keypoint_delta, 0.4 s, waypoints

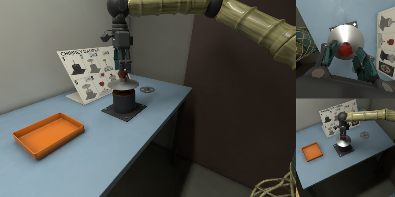R -111 154 614, 1 100 0, -47 1 88, 57. Camera 375, 1 45 89, 100 -3 0

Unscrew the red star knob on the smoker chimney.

R501523501497500503501500495
